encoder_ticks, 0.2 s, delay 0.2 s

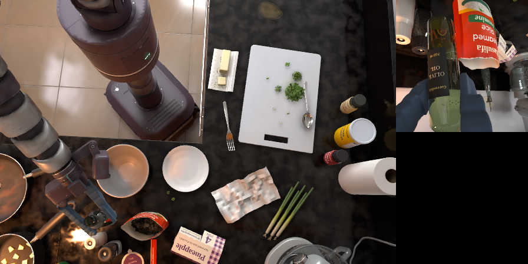R joints 50 12 16 29 -89 -7 22, 534 -403 237, 79 -10 -61, 8 99 -6, 47. Torso joints 357. Camera 647 -172 1141, -14 13 -98, 67 74 0
2616,2181,2225,2382,1041,1964,2297,47,357

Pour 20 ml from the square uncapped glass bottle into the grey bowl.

2632,2167,2253,2392,1027,1983,2078,36,357
